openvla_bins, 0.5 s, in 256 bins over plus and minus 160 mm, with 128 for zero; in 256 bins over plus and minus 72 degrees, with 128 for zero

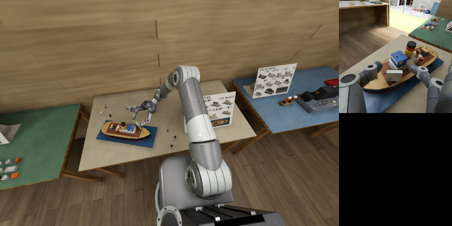R -233 56 893, -65 76 -3, -71 -59 37, 62, tips 0 -44 176, 30 125 157, 0 42 178, -30 125 157. Base. Camera 926, 0 -57 -82

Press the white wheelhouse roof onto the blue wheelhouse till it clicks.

128 141 147 128 129 128 105 128 128 128 128 128 128 128 128 128 128 128 128 128 128 128
